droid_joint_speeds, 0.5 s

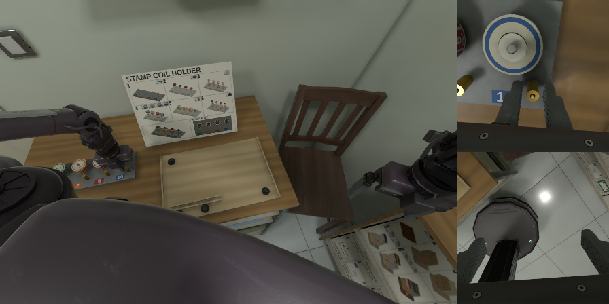R joints -35 129 36 131 -65 19 159, 372 -241 293, 0 0 -100, 0 -100 0, 110. L joints 65 91 -108 93 -47 -1 -54, 292 536 39, 0 0 -100, 57 -82 0, 24. Torso joints 849. Base. Head 22 58. Camera 118 28 725, 49 20 -85, 38 -93 0

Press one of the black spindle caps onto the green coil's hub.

[0.00, 0.00, 0.00, 0.00, 0.00, 0.00, 0.00, 0.00, 0.03, 0.06, 0.04, 0.06, -0.07, -0.01, 0.00, 0.77, 0.000, 0.000, 0.000, 0.000, 0.00, 0.00]
